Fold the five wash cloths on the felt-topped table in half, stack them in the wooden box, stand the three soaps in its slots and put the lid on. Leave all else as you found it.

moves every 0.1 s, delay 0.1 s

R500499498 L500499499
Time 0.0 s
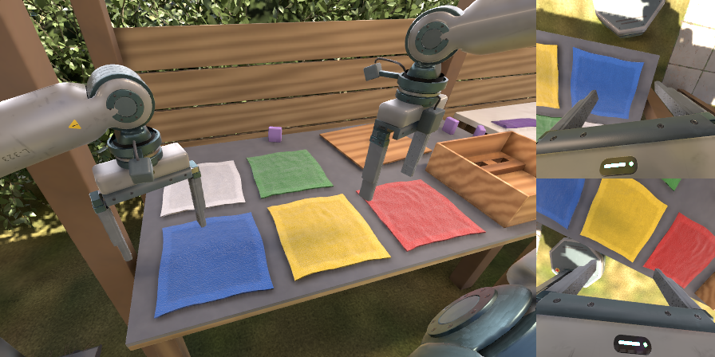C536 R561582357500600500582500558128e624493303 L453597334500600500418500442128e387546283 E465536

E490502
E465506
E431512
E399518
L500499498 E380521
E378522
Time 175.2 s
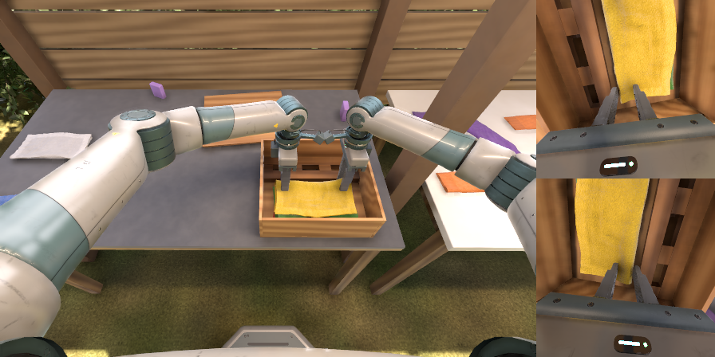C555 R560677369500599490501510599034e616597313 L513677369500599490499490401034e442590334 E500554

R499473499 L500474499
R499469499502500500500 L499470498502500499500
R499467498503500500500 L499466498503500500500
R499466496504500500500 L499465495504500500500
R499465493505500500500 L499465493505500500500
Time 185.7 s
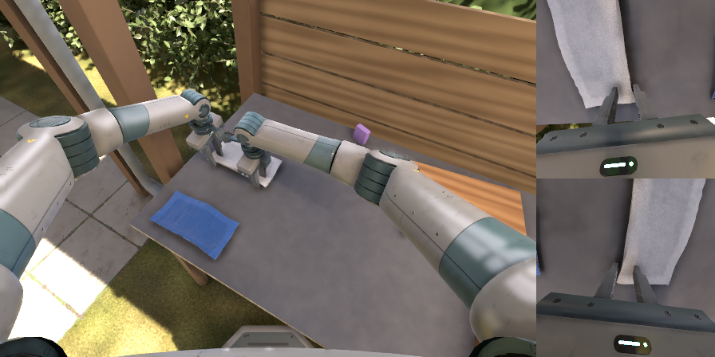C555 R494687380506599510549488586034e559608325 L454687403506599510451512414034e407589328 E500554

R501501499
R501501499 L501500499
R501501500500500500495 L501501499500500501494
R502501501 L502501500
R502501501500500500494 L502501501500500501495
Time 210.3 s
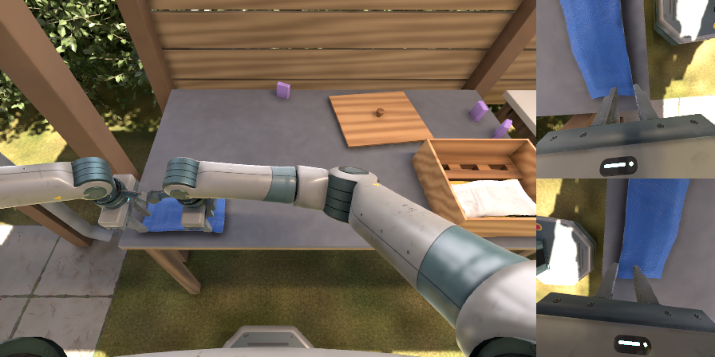C555 R458678336500599512500488599034e542613319 L411678336500599512500512401037e349572284 E500554

L503499500
hold
hold
hold
hold
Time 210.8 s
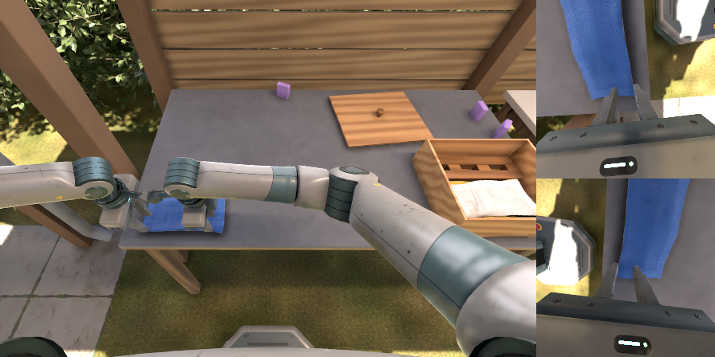C555 R458678336500599512500488599034e542613320 L411678336500599512500512401037e349573284 E500554

R501505499 L501503499
R502510499 L502509499
R503517499 L503515499
R503520500 L503519498
R502520499 L502519498
R501517499501500500500e498503497 L501517499
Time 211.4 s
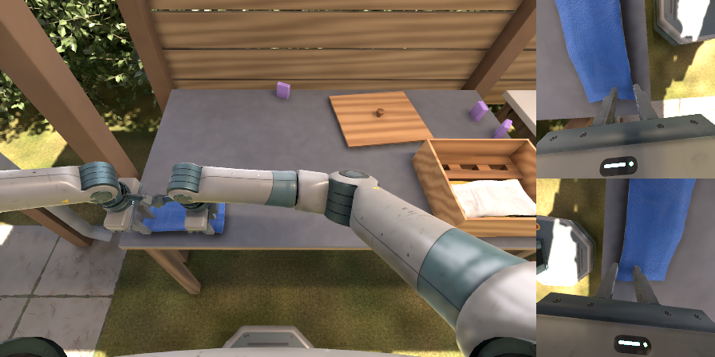C555 R458683336500599512500488599034e543615318 L412683336500599512500512401037e350575285 E500554

R501511499 L501511499
hold
hold
L501500499500500500497
L501499499500500500496
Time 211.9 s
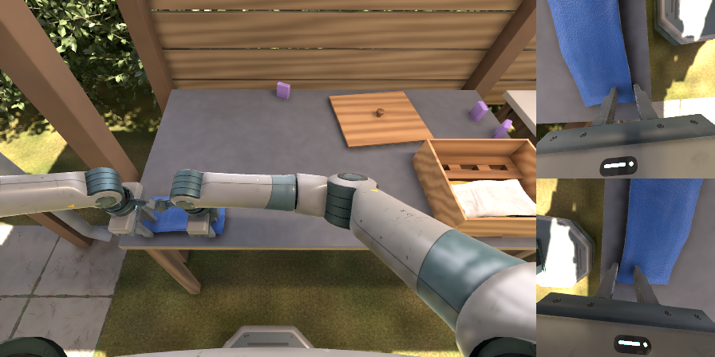C555 R458687336500599513500487599034e543616317 L412687336500599512500512401037e351577286 E500554

hold
L501499499500500500503
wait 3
R501500499
R501501499 L501500499
L501501500
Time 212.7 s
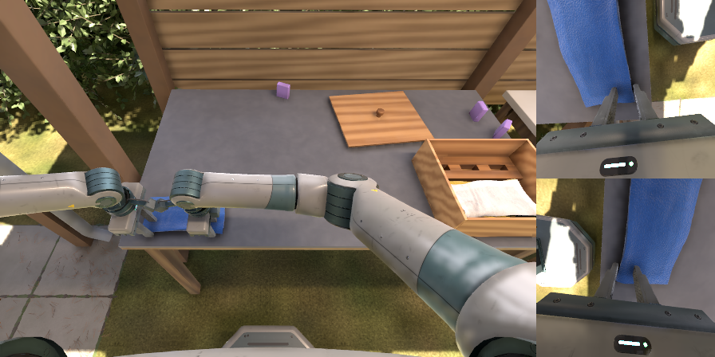C555 R458687336500599513500487599034e543616318 L412687336500599512500512401036e351577286 E500554

R501502500 L501502500
L501502500
R501502500
R500501500500500500497 L501501500500500501496
R500501501 L501500501
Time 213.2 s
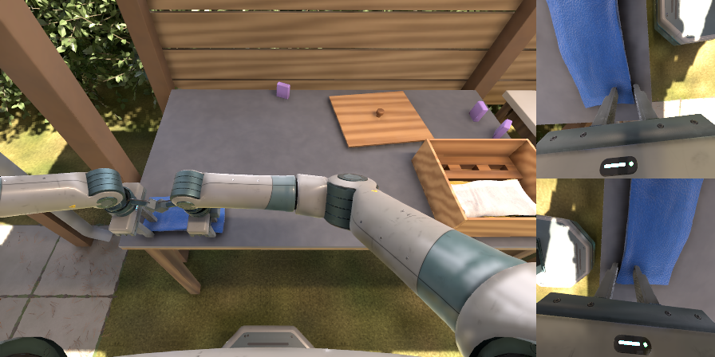C555 R459688336500599513500487599034e543616317 L412688336500599512500512401036e351578286 E500554

R500501501500500500496 L501500502500500500491
R501500502 L501500502
R501501502500500500495 L501501502500500500496
R500501503 L501501503
R500501502499500500495 L501501502500500500495
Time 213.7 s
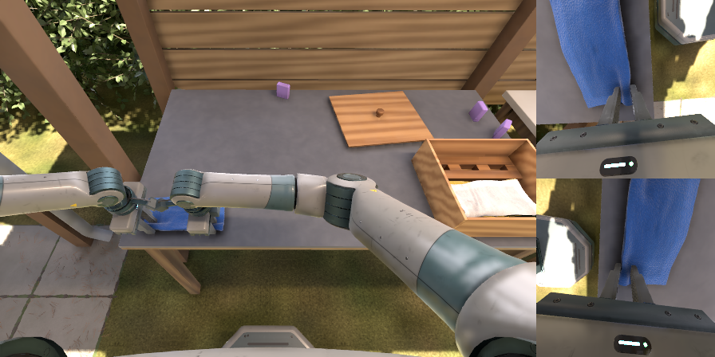C555 R458688337501599513500487599022e542616318 L412688337500599512500512401022e352578287 E500554

R500501503 L501501503
R500501503500500501495 L501501503500500500495
R500501504500500501500
R501501505500500500492 L500501504500500500492
R501501506500500500492 L500501506500500500492
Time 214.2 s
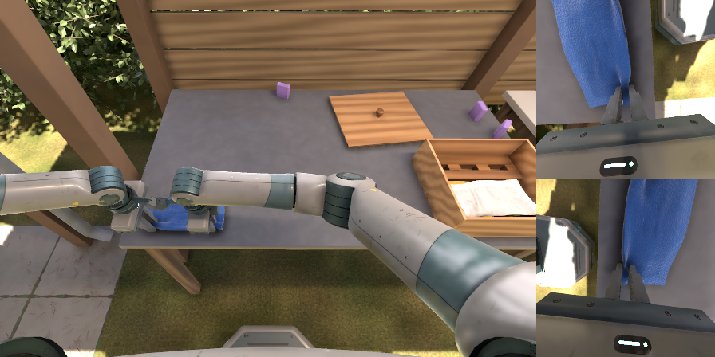C555 R458688338500599512500488599015e542616318 L412688338500599512500512401015e352578288 E500554

R502502506500500500494 L500501506500500500494
R502501505500500500494 L500501505500500500494
R502503502500500500500 L501501503501500500494
R502503500
R502503499
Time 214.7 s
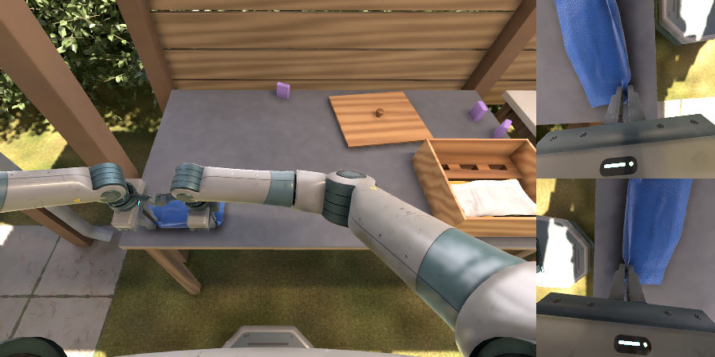C555 R458687340500599512500488599005e541615319 L412688340500599511500511401011e352578289 E500554

R503503499500500499490
L500501501500500500500
hold
hold
hold
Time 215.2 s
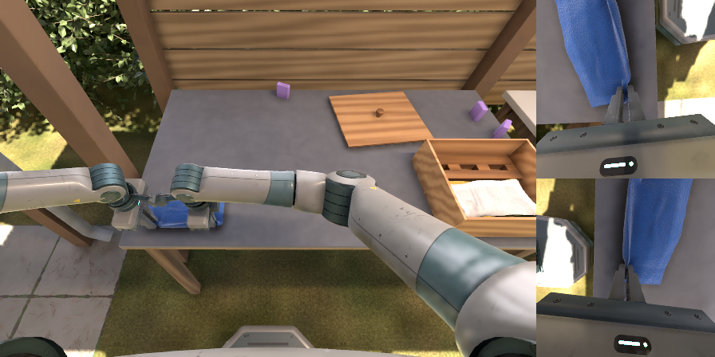C555 R458687340500599513500487599005e541615319 L412687340500599512500512401011e352578289 E500554

R504493499 L502490501
R505482500 L504480502
R507471501499500500500 L506468503
R509462501 L508462502
R511458502 L511457501
